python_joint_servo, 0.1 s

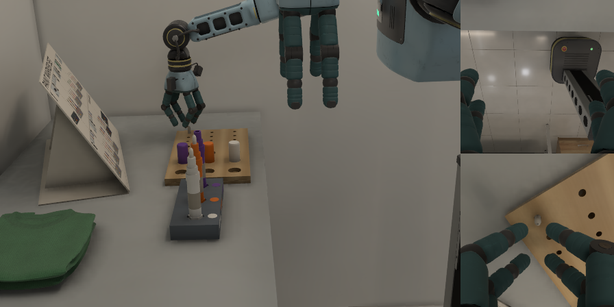R joints 57 52 -67 53 -103 75 27, 526 -473 61, 0 0 -100, -87 49 1, 17, tips 19 -16 131, 19 16 131, -19 16 131, -19 -16 131. L joints 114 97 -82 132 -70 115 -51, 292 360 377, 0 0 -100, 0 -100 0, 112, tips 19 66 131, 19 -66 131, -19 -66 131, -19 66 131. Torso joints 791. Base. Camera 362 1048 560, 3 -93 -37, -100 -2 -4
right.servo_j([0.998, 0.913, -1.172, 0.918, -1.798, 1.315, 0.478])
right.gripper.move(0.017)
right.move_thumb(0.019, -0.016, 0.131)
right.move_index(0.019, 0.016, 0.131)
right.move_middle(-0.019, 0.016, 0.131)
right.move_ring(-0.019, -0.016, 0.131)
left.servo_j([1.997, 1.693, -1.439, 2.304, -1.216, 2.009, -0.884])
left.gripper.move(0.112)
left.move_thumb(0.019, 0.066, 0.131)
left.move_index(0.019, -0.066, 0.131)
left.move_middle(-0.019, -0.066, 0.131)
left.move_ring(-0.019, 0.066, 0.131)
torso.move(0.791)
base.move(0.000, 0.000, 0.000)

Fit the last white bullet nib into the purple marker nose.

right.servo_j([0.989, 0.895, -1.174, 0.891, -1.799, 1.298, 0.469])
right.move_middle(-0.019, 0.015, 0.130)
right.move_ring(-0.019, -0.015, 0.130)
